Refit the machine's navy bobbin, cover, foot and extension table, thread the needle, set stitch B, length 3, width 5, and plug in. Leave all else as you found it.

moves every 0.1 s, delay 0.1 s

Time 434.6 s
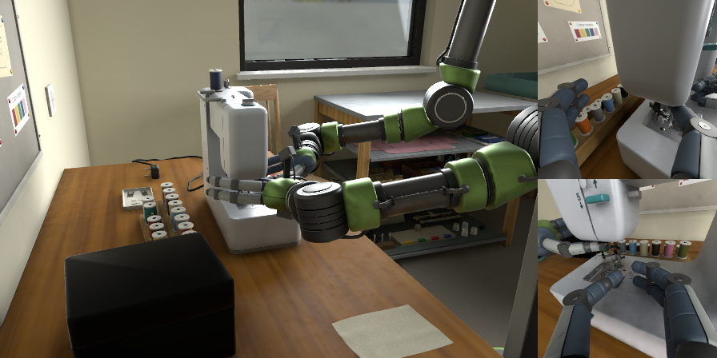C520 R495586478425516435434500575013t500485645i512514646m488514646e606551509 L482577445420505560560521578107t500562646i512438647m488438647e599544397

L493496501496509502500t500504500i500496500m500496500
L494497502496510502500
L495497503496510502500t500504500i500496500m500496500
L495497503496510502500t500504500i500497500m500497500
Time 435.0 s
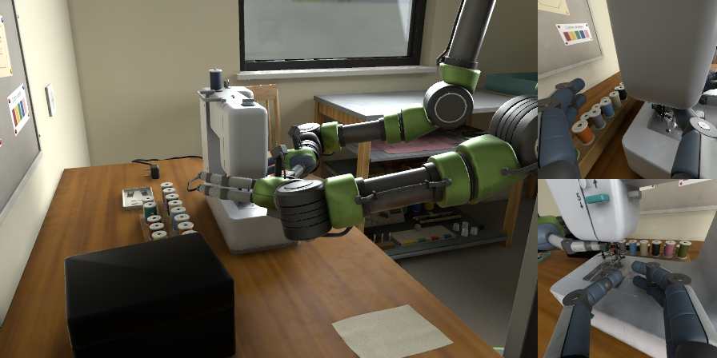C520 R495586478425516435434500575013t500485645i512514646m488514646e606551509 L480576445426506567566524571115t500567646i512434647m488434647e592541396

L495497503496510502500t500504500i500497500m500497500
L496497503497508502500
L497497504498507502500i500498500m500498500
L498498504498505501500i500499500m500499500
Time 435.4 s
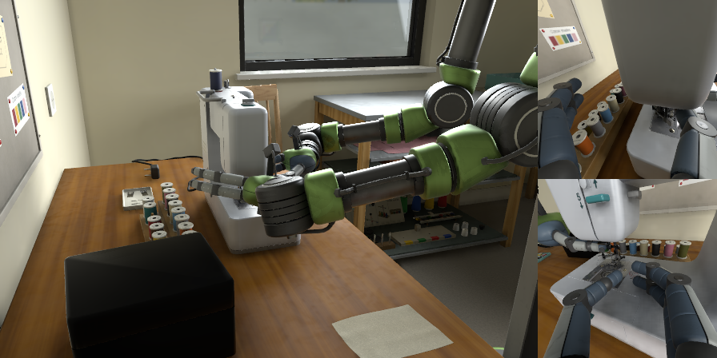C520 R495586478425516435434500575013t500485645i512514646m488514646e606551509 L478576447434507575573529562124t500572646i512430646m488430647e584536396

L499498505498505501500t500501500i500499500m500499500
L499498505498504501500
L499498505498504502500
L499498504
